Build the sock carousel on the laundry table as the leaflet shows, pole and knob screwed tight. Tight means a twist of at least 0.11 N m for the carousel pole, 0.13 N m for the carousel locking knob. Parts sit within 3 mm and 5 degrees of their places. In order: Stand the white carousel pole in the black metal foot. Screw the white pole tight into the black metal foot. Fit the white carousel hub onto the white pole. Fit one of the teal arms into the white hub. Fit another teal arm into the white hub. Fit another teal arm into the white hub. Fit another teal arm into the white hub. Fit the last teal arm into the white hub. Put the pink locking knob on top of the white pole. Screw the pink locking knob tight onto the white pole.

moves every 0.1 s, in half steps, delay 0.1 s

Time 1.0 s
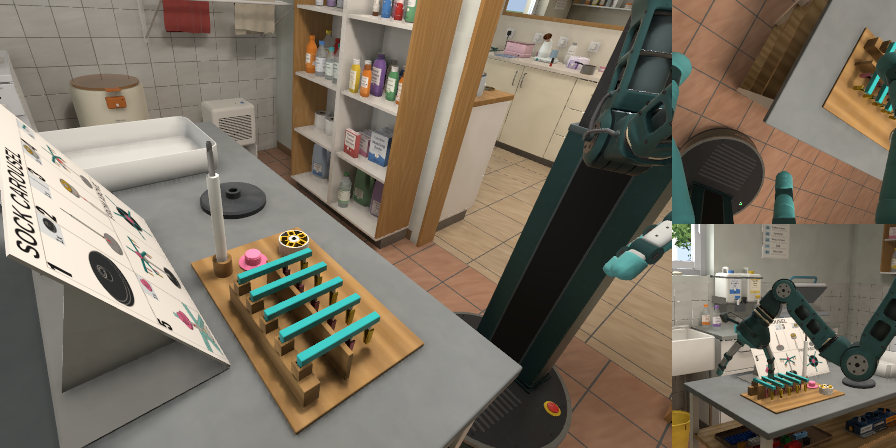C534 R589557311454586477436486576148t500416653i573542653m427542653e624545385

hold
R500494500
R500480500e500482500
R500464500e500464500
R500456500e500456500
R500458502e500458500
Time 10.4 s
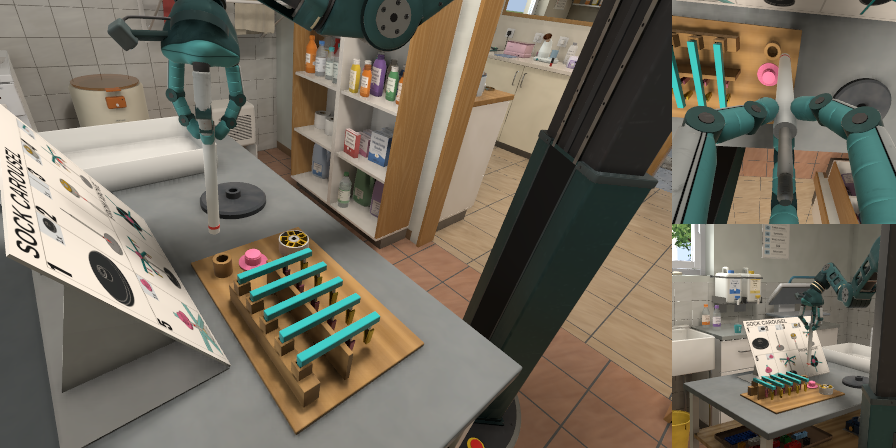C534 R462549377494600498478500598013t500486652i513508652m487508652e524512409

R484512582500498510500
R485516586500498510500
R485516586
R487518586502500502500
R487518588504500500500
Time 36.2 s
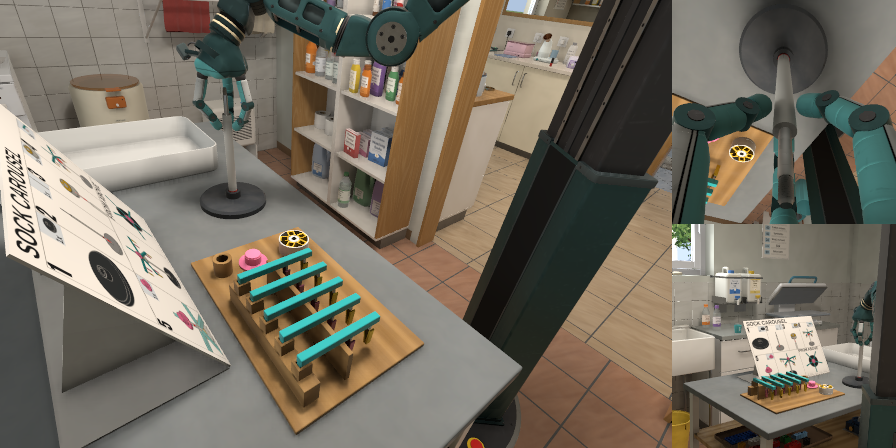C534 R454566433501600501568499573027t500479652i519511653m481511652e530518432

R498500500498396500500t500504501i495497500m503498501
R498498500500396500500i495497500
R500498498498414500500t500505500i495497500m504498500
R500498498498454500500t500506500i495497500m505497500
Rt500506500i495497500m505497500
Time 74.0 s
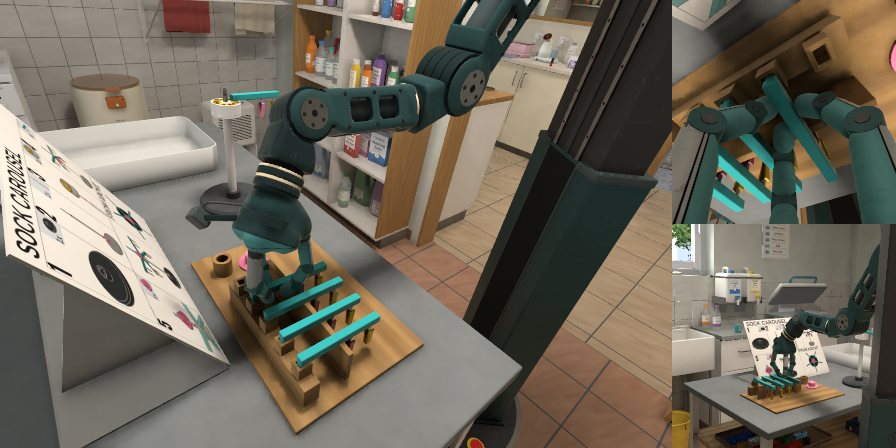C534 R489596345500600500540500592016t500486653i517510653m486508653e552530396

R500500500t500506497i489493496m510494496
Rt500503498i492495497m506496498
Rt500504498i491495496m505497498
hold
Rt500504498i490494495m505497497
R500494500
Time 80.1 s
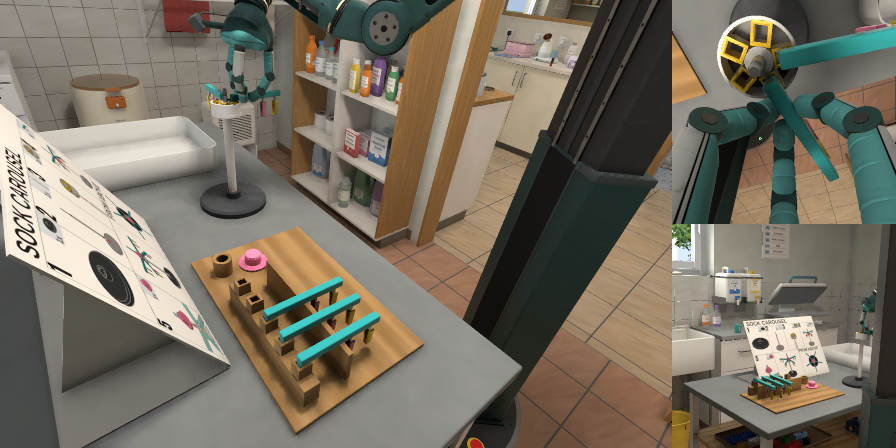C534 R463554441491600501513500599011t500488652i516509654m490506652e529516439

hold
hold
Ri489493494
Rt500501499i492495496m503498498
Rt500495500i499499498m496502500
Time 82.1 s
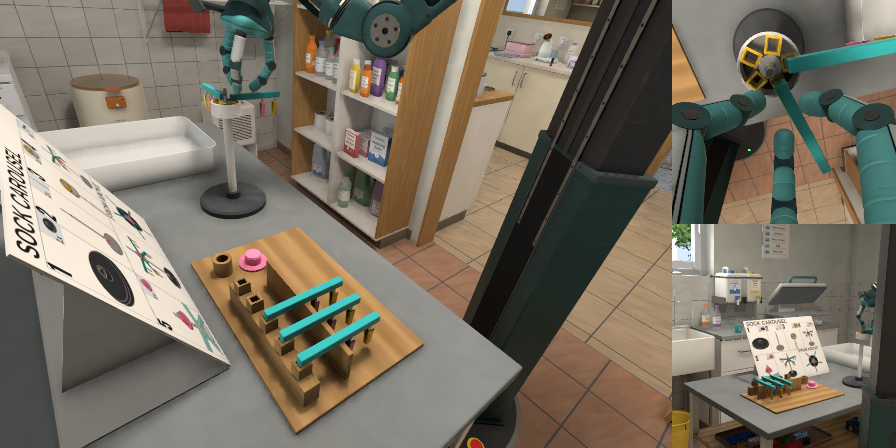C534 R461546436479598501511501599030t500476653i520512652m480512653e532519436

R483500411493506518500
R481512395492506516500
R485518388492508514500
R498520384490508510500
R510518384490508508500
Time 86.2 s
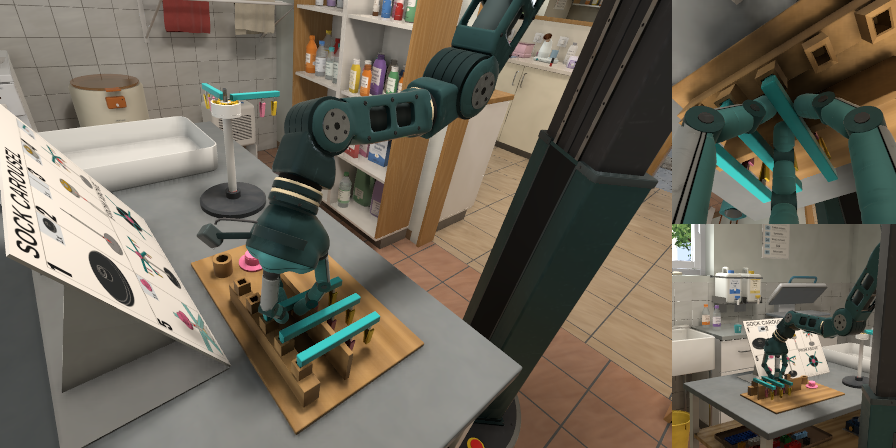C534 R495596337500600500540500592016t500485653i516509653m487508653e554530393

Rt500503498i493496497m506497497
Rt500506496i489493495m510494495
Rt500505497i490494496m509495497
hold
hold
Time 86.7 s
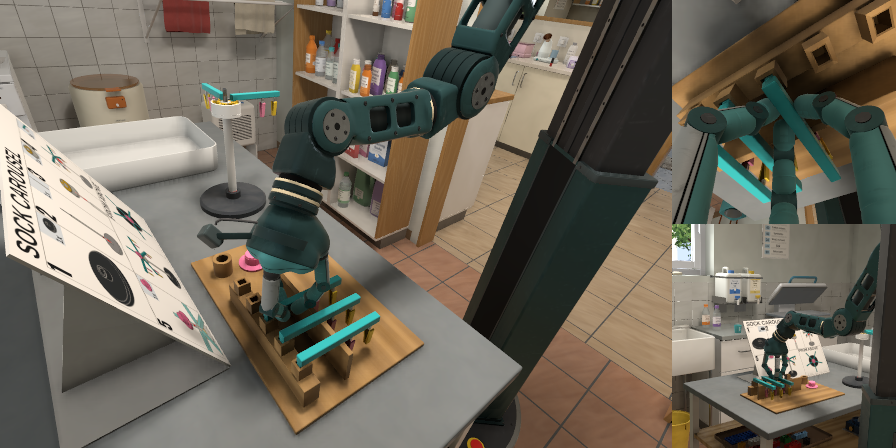C534 R496596337501600500540500592012t500487652i516509653m490506652e554530393

R500494500
R500488500
R500478502
R498466504498502502500
R494456516496506506500
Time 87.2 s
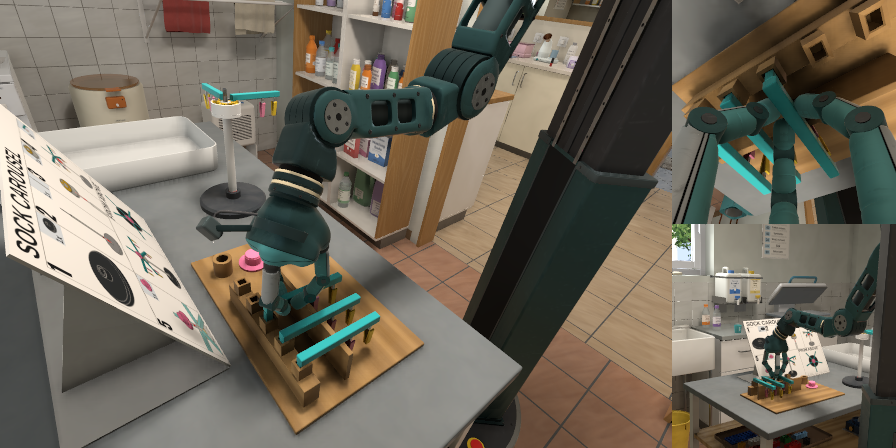C534 R495591337500600499540501592011t500488652i516509653m490505652e555531394

R487450530494510510500
R478450549490514514500t500504498i489494495m507496496
R470452565485520518500
R466454579483526522500
R461456591483528524500
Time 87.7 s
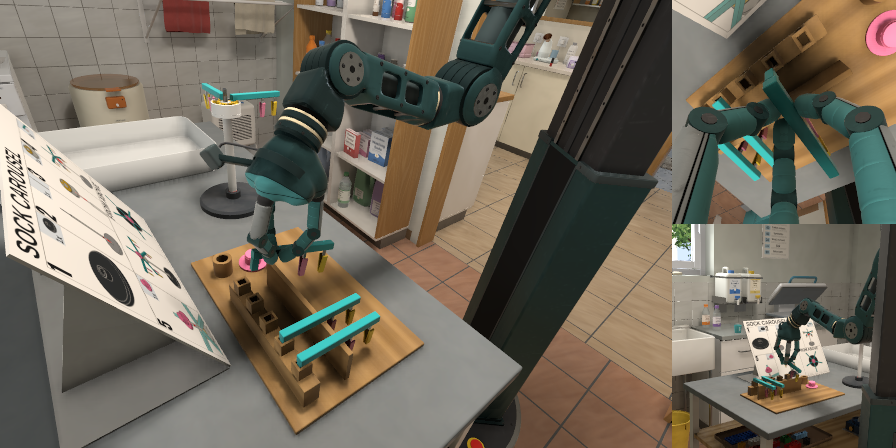C534 R488578351484598489553518583011t500488651i516509653m491505652e563537405

R461460597487530520500
R461460597492530516500
R463458597494530510500
R463458599496530504500
R463458601500530500500
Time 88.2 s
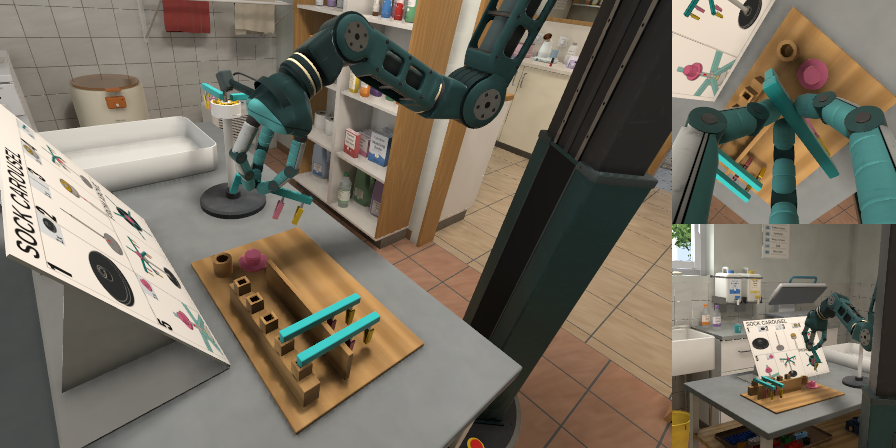C534 R477566378468594487571532563011t500488651i516509653m491505652e568539414

R465458601502530498500
R469458601502530494500
R471458597504530488500
R473460593507530480500
R475462589507530474500
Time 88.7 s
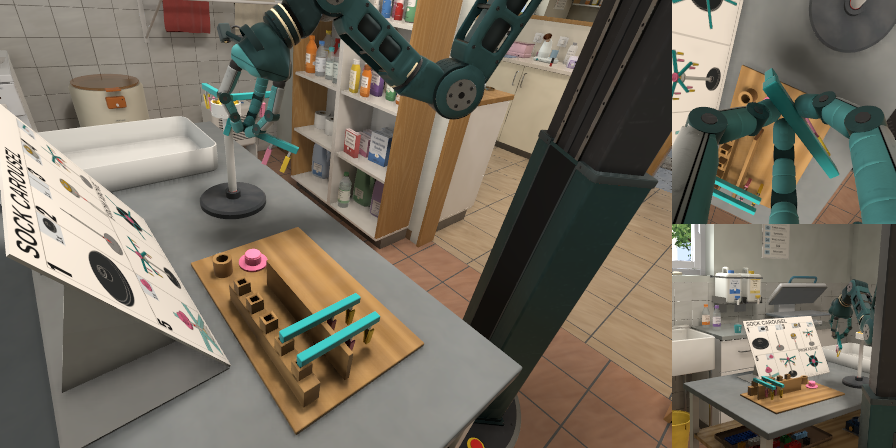C534 R469554406475597498588524540011t500488651i516509653m491505652e556536418

R477464583507528470500
R482468577507524468500
R486474564507520472500
R491482548505516478500
R493490530504510486500
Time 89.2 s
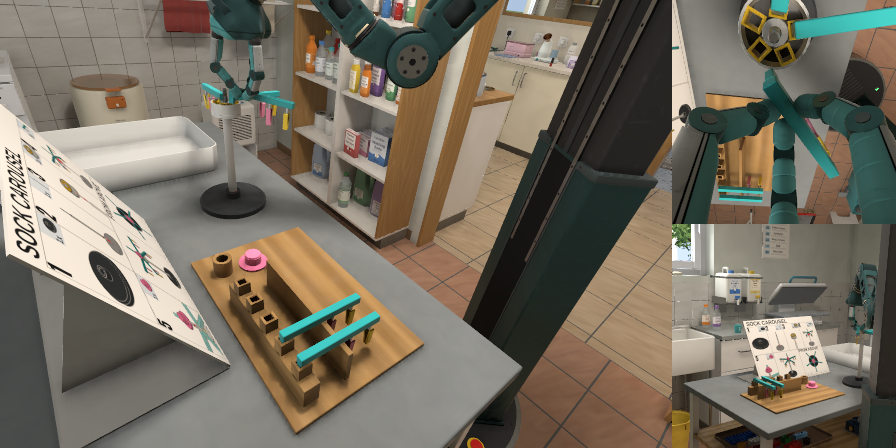C534 R465547425501600506598497521011t500488651i516509653m491505652e537525423

R496494516502506494500
R498498506502502498500
hold
hold
hold
hold
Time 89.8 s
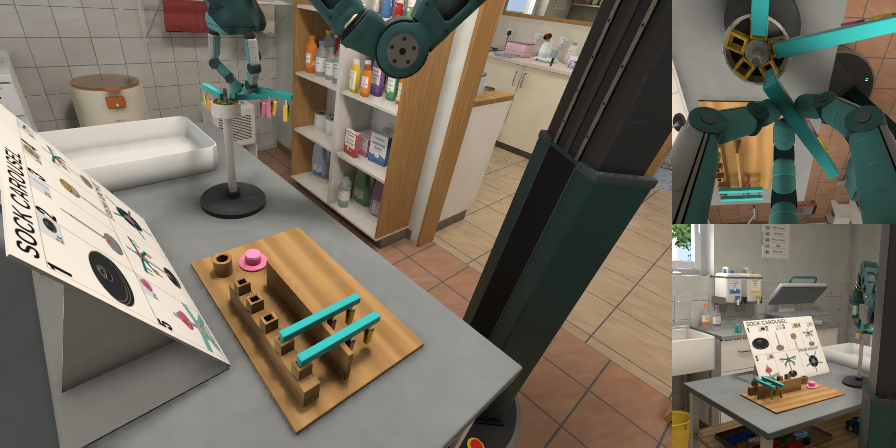C534 R465546428505600507598494518011t500488651i516509653m491505652e535523423

R498502498498504498500
R498506496496508494500
R498506496
R498506498498502498500
R500508500
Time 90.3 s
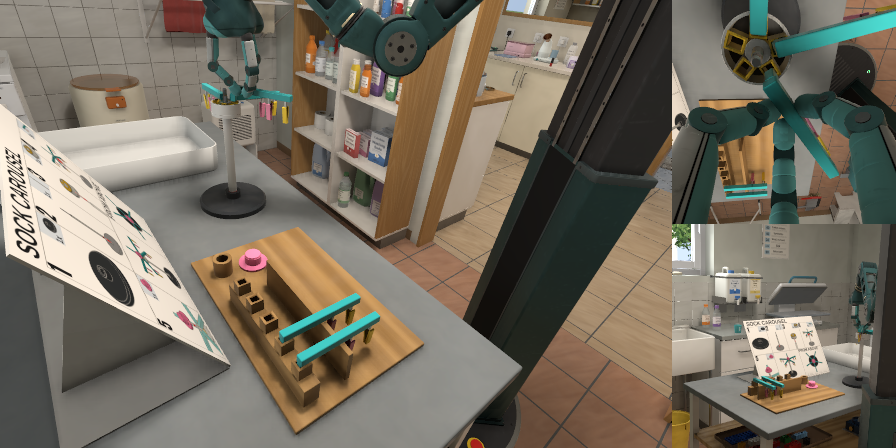C534 R465548427508600505599491515011t500488651i516509653m491505652e534523423

R500510500
R500510500
R500512500
R500514500
R500516500
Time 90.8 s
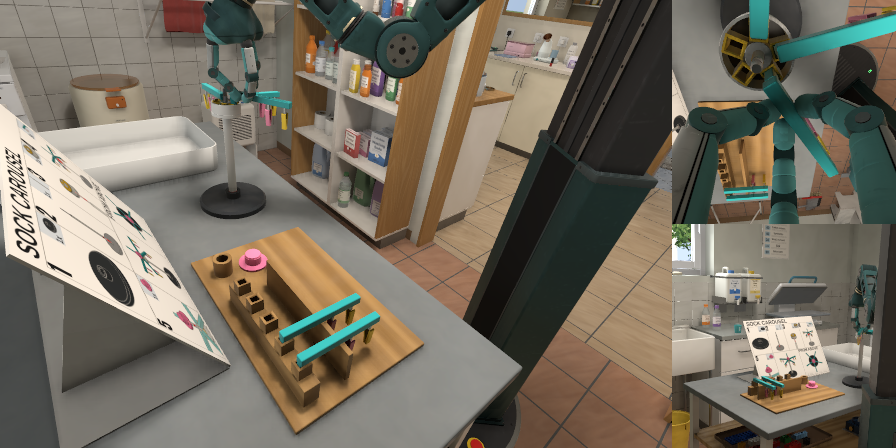C534 R464551427508600505599491515011t500488651i516509653m491505652e535523423

R500514500
R500512500500498500500
R502506502500492502500
R504502506500482502500
R506500512500468502500
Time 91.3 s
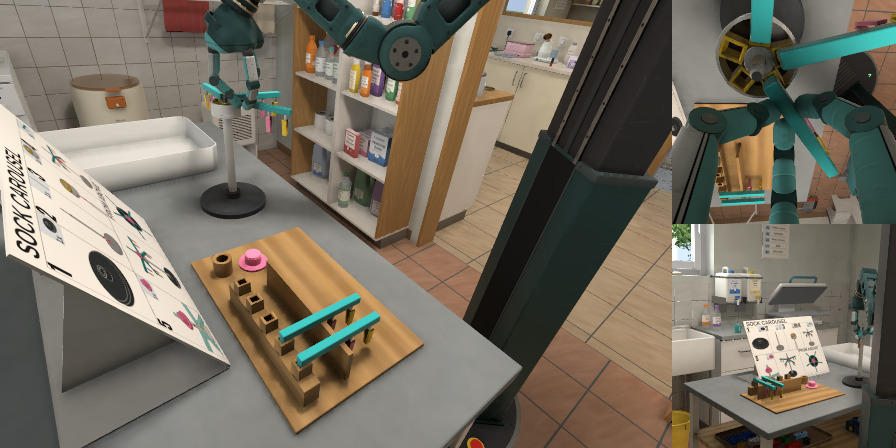C534 R465553427507600505597492521011t500489651i516509653m491505652e537525424

R507500518500456502500
R505500520500450502500
R503500522500450502500
R501500522500450502500
R499500522500448502500
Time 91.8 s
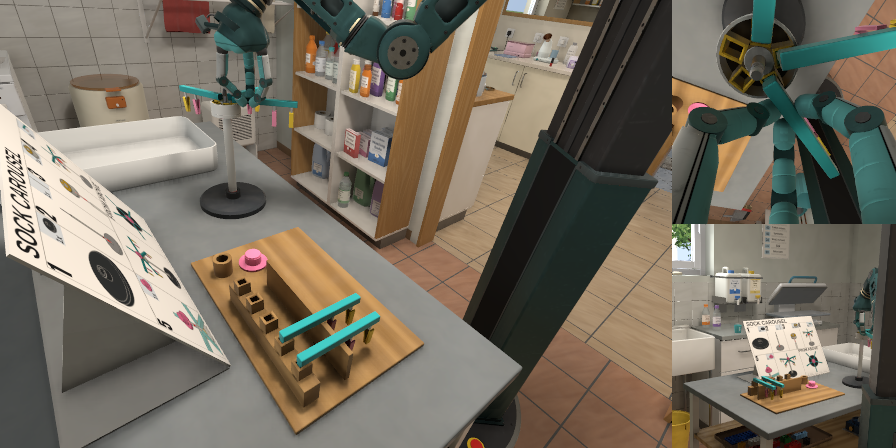C534 R466554433502600507578494562010t500489651i516509653m491505652e537524429

R497500520500448502500
R495500520500450502500
R493500520498450502500
R491500520498450502500
R489500520498450502500
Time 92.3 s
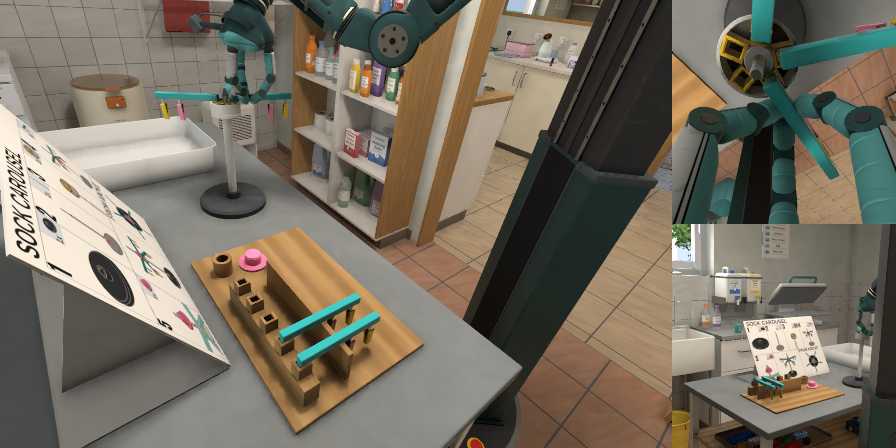C534 R464554438496600506540496592010t500489651i516509653m491505651e533520435

R489500518498452502500
R492500512500462502500
R494500506500476502500
R498500504500488500500
hold
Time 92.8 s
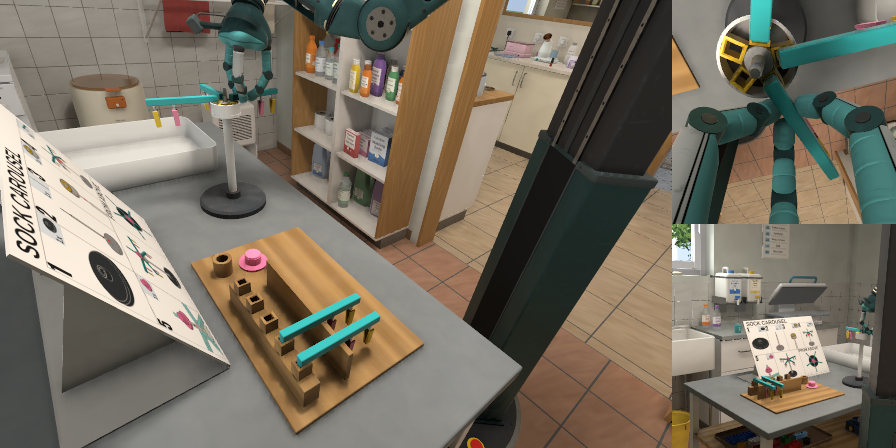C534 R462554441493600504511497599010t500489651i516509653m491505651e529515438

R500500500
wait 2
Rt500500499i492496496m502499498
Rt500494501i499499498m495503500
Rt500490501i503502499m490506501
Rt500490501m490506501
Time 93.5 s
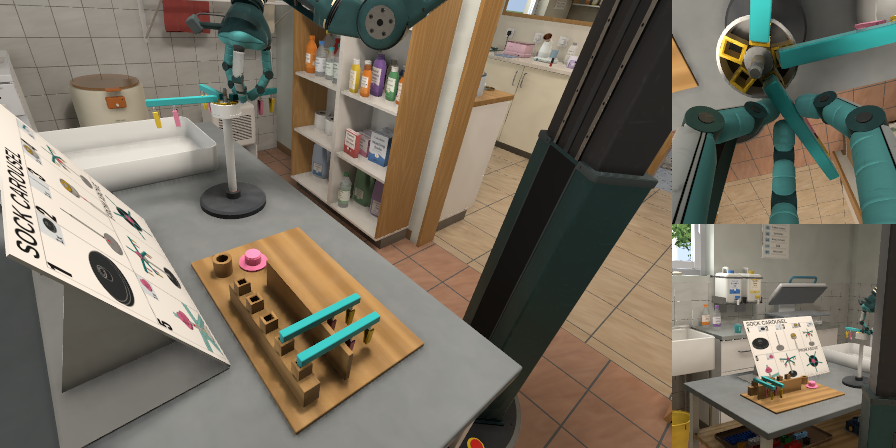C534 R462554441493600504511497599018t500484652i517510652m487508651e528515438

Rt500492501i503502500m491505501
Rt500493501m497502500
Rt500494501i501500500
Rt500495502
Rt500495502
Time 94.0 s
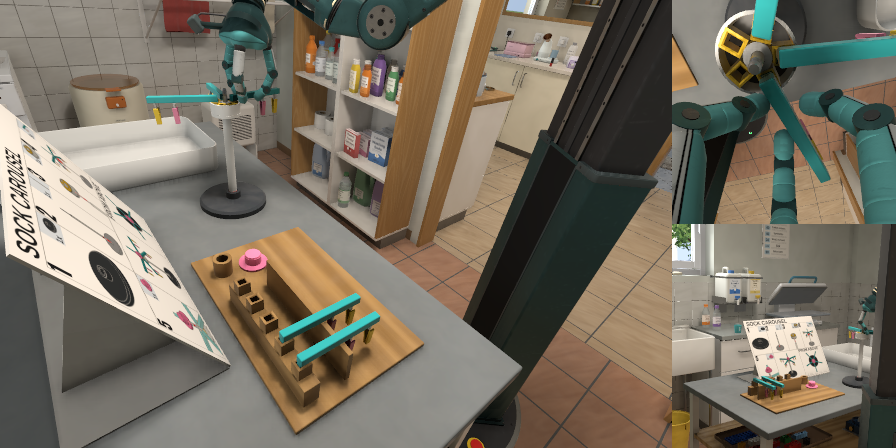C534 R463554441494600504511497599029t500478651i520511652m480512652e529515438

R496500498
R496496498500500504500t500496502
R498488498502500510500
R498478496504500516500t500496502
R500470490503502522500
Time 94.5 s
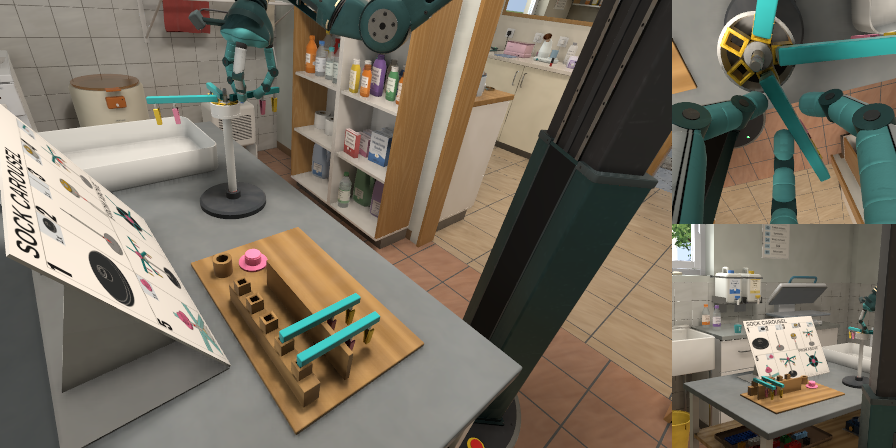C534 R462551441487599505511496599031t500474653i520511652m480512652e531517438

R507474474501502524500t500502499
R511482456499502524500t500503499
R514498434495504520500
R515516414492506514500
R517530398488506508500
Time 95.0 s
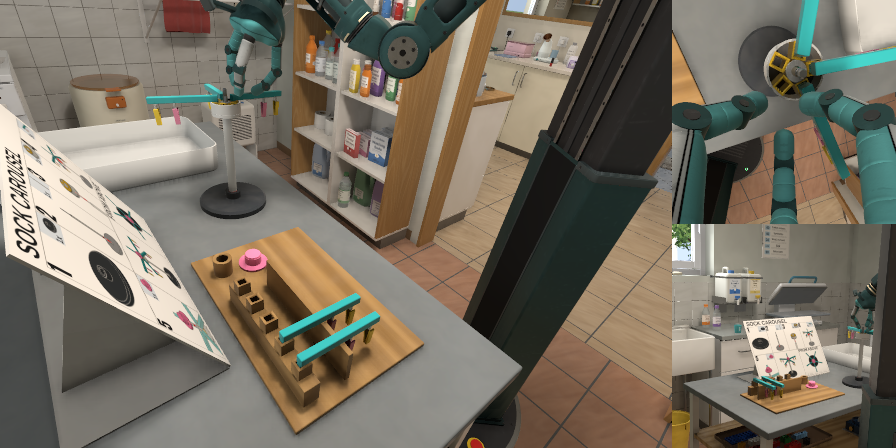C534 R465548427468595503515501599030t500476653i520511652m480512652e541527430

R519538391486506504500
R523540389486506500500
R529540391486506500500
R533540391488506500500
R535540391488504498500
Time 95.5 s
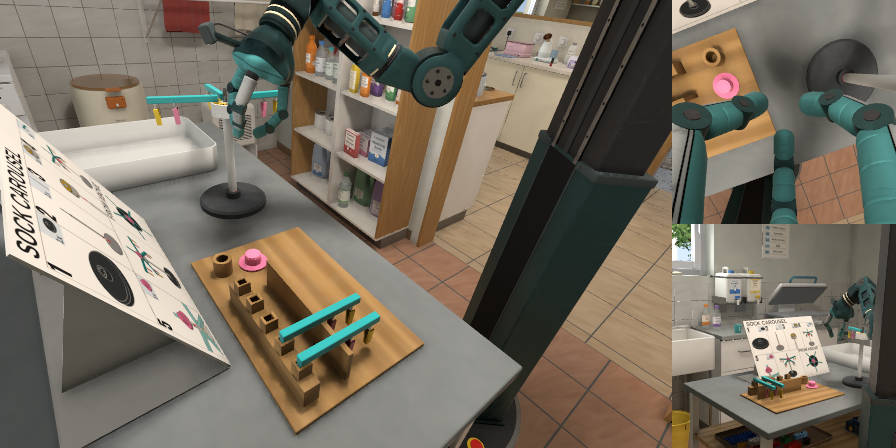C534 R471558399467594495520512597030t500476653i520511652m480512652e552534421

R537538391486504498500
R537538393488506496500
R539538391488506496500
R539538391490506494500
R543540395494506490500
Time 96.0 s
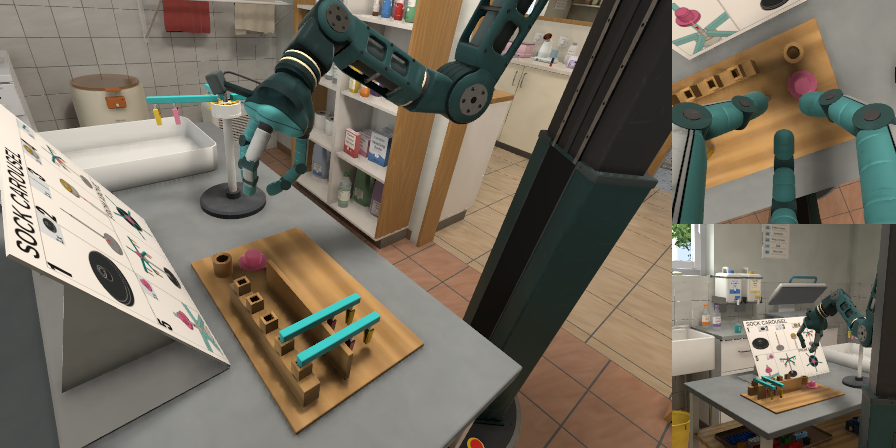C534 R482570366471595486527522594030t500476653i520511652m480512652e564538411

R545538395498508486500
R547538395505508480500
R549540397511508476500
R547540407513508474500
R540540419511506476500
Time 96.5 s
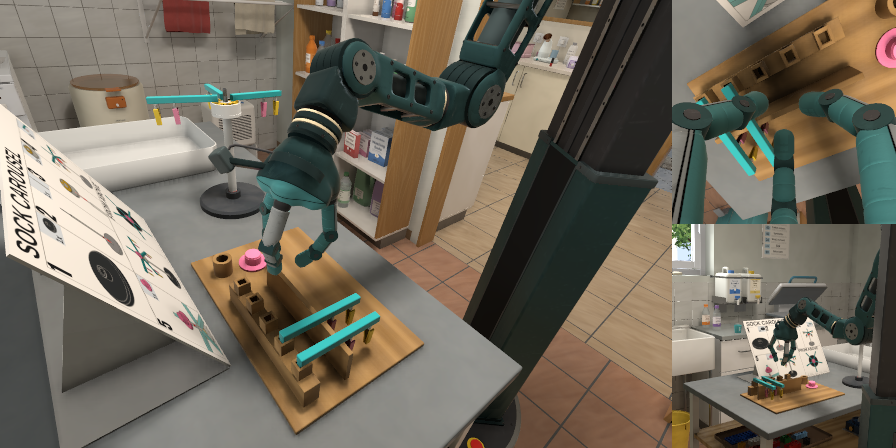C534 R496581338489599495537509592030t500476653i520511652m480512652e560534398

R532536439509504480500
R523528459506504486500
R513518478
R506512492500500498500
R502506498
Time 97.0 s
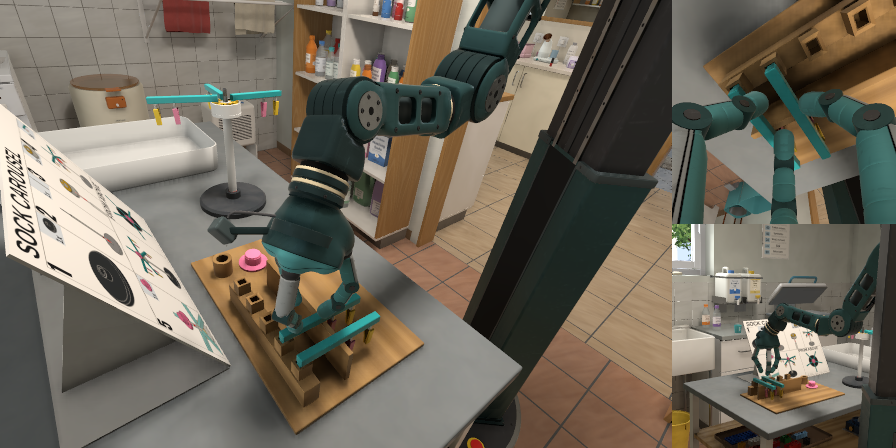C534 R502588328500600500540500592030t500476653i520511652m480512652e557530390

hold
hold
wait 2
R500504502
R500510502
R498516502
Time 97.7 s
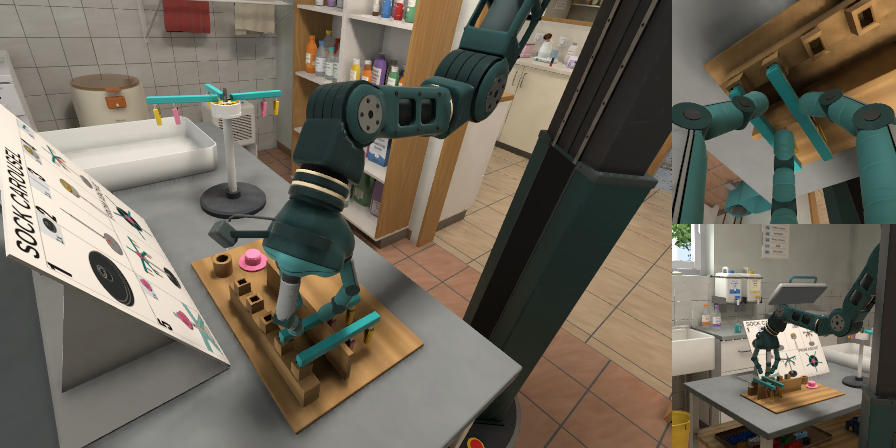C534 R502589328500600500540500592030t500476653i520511652m480512652e557530390

R498522502
R500524502
R500524500t500504499i498499500m501499500
R500518500t500506499i496498500m503498500
R500510500t500505500
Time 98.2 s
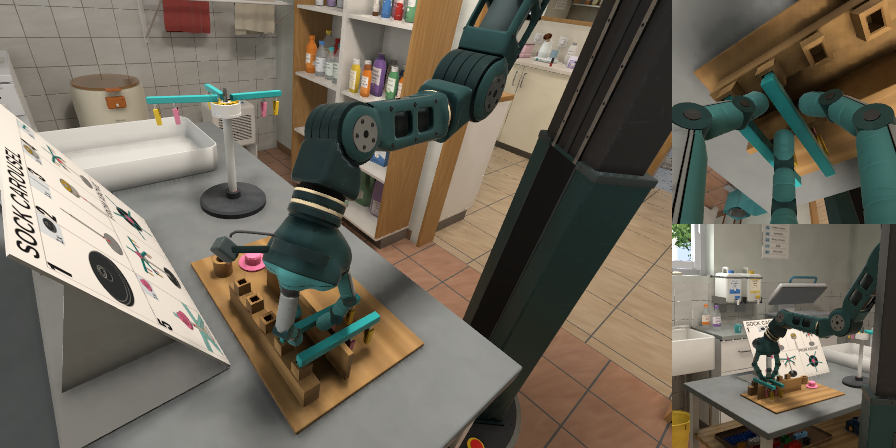C534 R502595328500600500540500592028t500478652i519511652m480511652e556530389

Rt500504500i496498500m503498500
Rt500504500i496498500m503498500
Rt500505500i496498500m503498500
Rt500499500i500500499m504498500
Ri500500499m504498500
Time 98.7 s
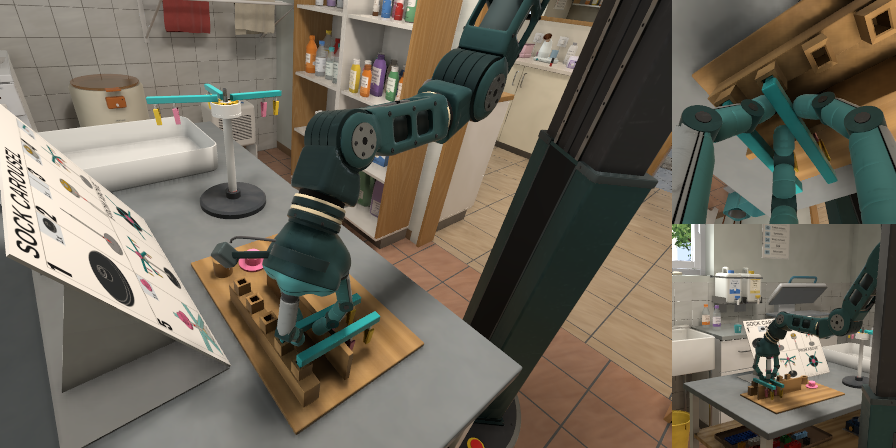C534 R502596328500600500540500592018t500484653i515509653m484509652e556530389

Rm504498500
Rt500502499i497498499m502499499
Rt500506498i493496497m505497497
Rt500508497i490494495m507496495
R500500500t500505498i492496497m505497497
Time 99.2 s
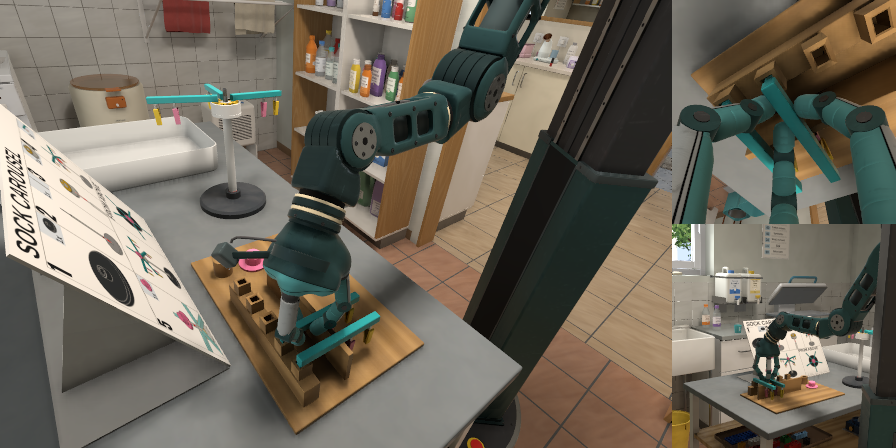C534 R502596328500600500540500592015t500485652i515509652m488507652e556530389

R500498500t500503499i494496497m503498498
R500494500
R500488500
R500476502
R500464506500500502500
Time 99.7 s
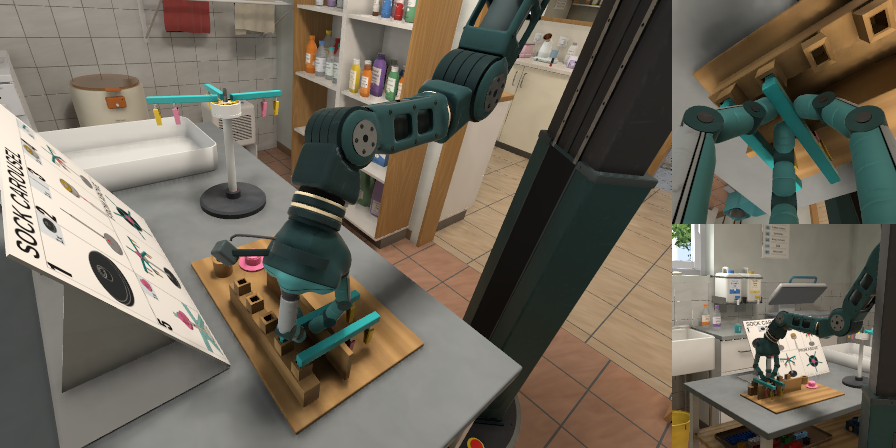C534 R502595328500600500540500592014t500486652i516509652m488507651e556530390

R497454522496504504500
R497450540494510508500
R494452564490514512500
R492454582486518516500t500504498i492496496m504498498
R487458598485524520500i491495496m505497497
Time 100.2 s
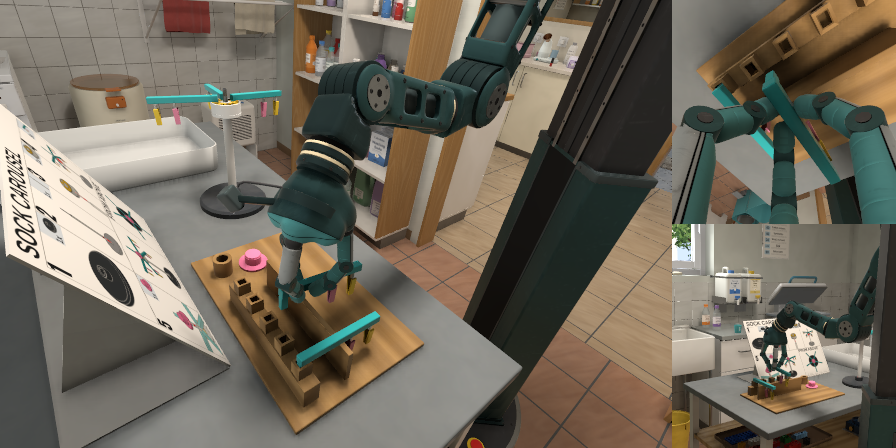C534 R500582339492599493547510588014t500486652i516509652m488507651e565537402

R485460610485528520500
R481460611485528518500t500504498
R477460609490528514500
R471458607496528508500
R465458605498530504500m505497498
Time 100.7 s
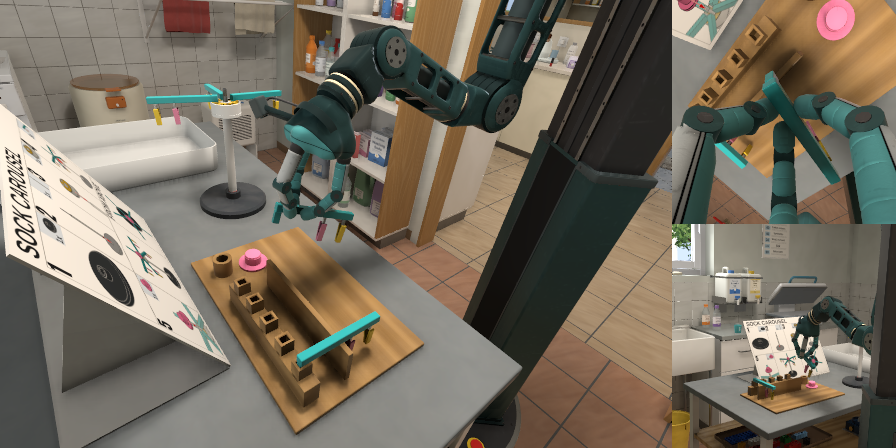C534 R495570368474595485565529571013t500486651i515509652m489507650e578541415

R461458603500530502500
R459458603502530498500
R455456603504530494500
R453458601506532488500
R447458596507532482500
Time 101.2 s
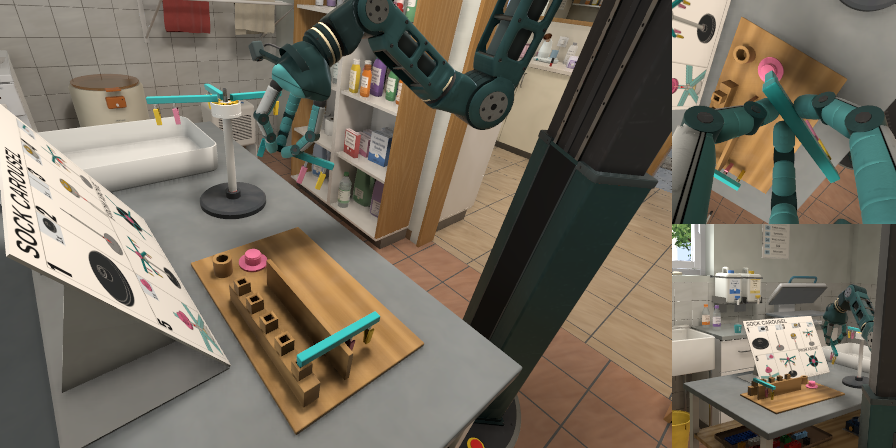C534 R484558397472596493582527550013t500487651i516509652m489506651e569540417

R441460592507530476500
R439464586507528470500
R442468580507528468500t500503499i492495496m504498498
R452472567507524472500t500504499i491495496m505497498
R464480551507518478500
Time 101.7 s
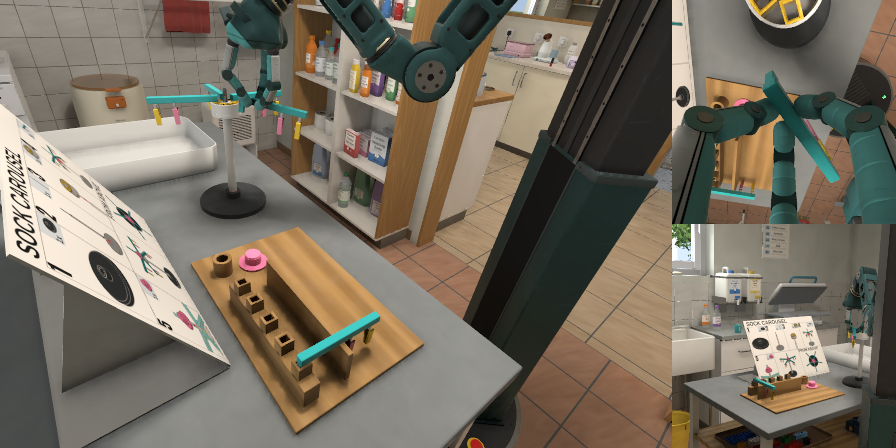C534 R469548421497600503597502525013t500487651i516509652m489506651e540527422

R479488531504510486500m505497497
R490494516502506494500t500502499i494496497m502499498
R496498506
hold
hold
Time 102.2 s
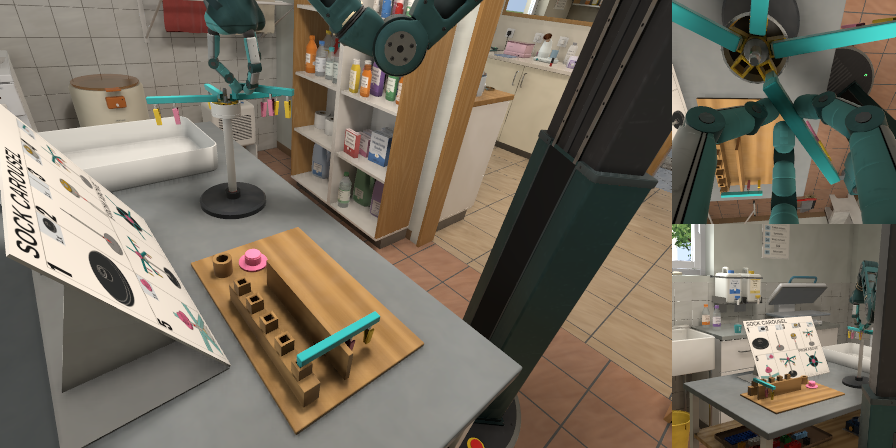C534 R465546428507600506598492518013t500487651i516509653m489507651e534522424

R498502498502504500500
R496504496502508502500
R494506494502508502500
R496506494504508502500
R498506496
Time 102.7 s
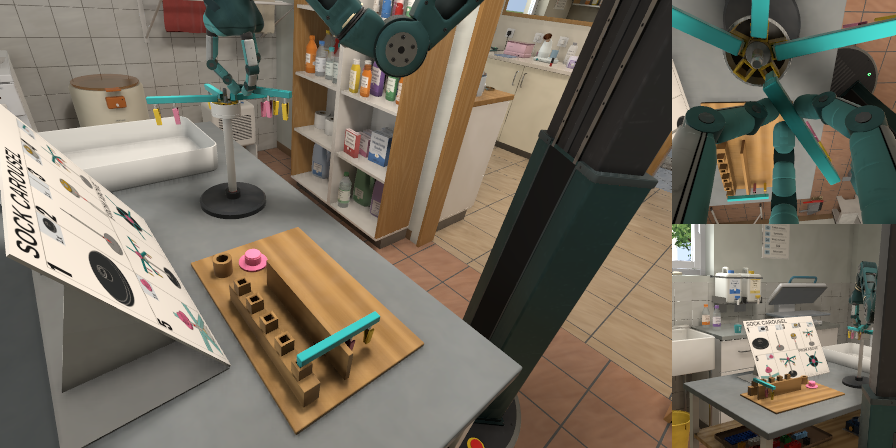C534 R464547427506600507599493513013t500487651i516509653m489507651e534523422

R500508498500502500500
R500508500
R500510502
R500512500
R500512500
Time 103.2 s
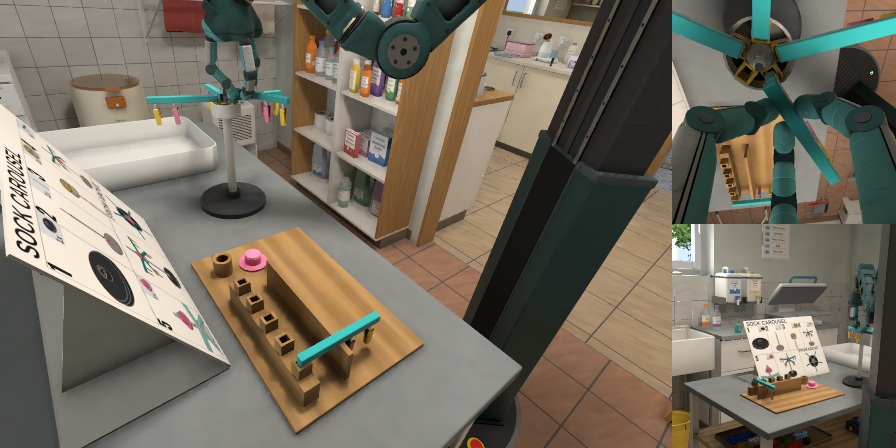C534 R464549427506600507599493511013t500487651i516509653m489507651e535523422

R500514500
R500516500
R500514500
R500510500500498500500
R502506502500492500500
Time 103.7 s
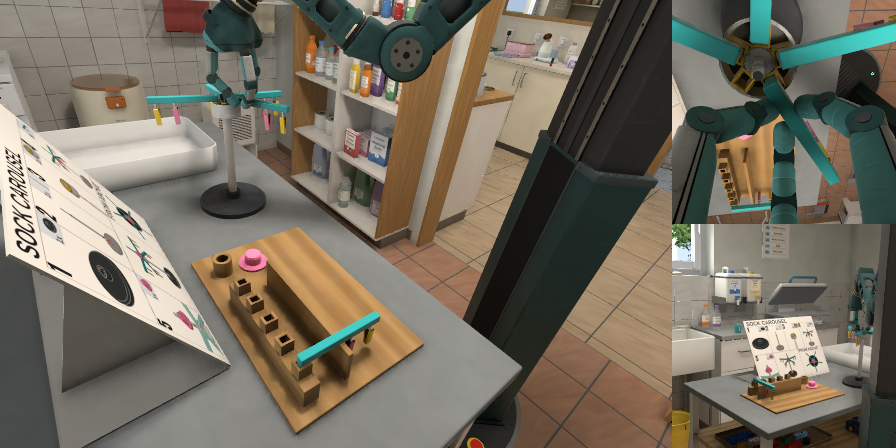C534 R464553427506600507599493511013t500487651i516509653m489507651e537525422

R504502508500482502500
R506500514500466502500
R507500518502454502500
R507502520502448502500
R505502520500448502500i492495497m504498499
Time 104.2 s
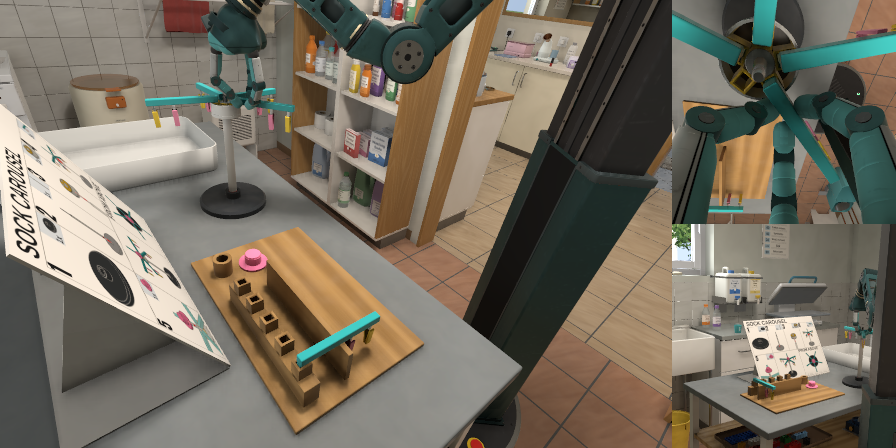C534 R465554430502600510592494539013t500487651i516509653m489507651e539526426

R501500522498448502500t500503499i491495496m505497498
R499500522500448502500
R497502522500448502500t500503498
R495502522498448502500
R493500522498448502500
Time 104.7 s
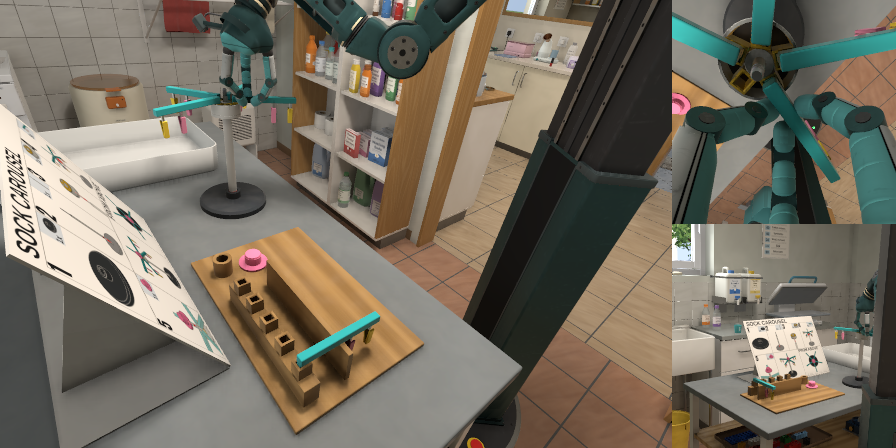C534 R465554435495600508562496579012t500487651i516509653m489506651e537524432

R491500520500446502500
R489500520500446500500
R487502518498450500500
R490500512498462502500
R494500508500476502500
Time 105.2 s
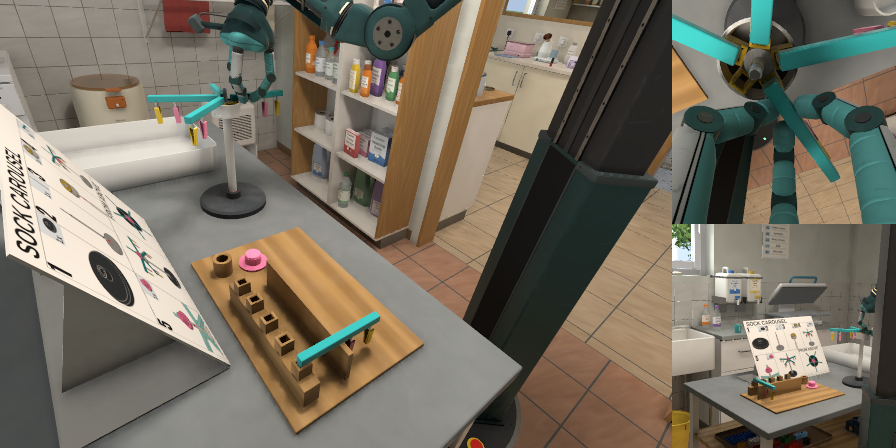C534 R463554441491600503518498598012t500487651i516509653m489506651e531517438

R496500504500488500500t500502499i492495496m503498498
Rt500501500i493496497m502499499
R500500500
hold
hold
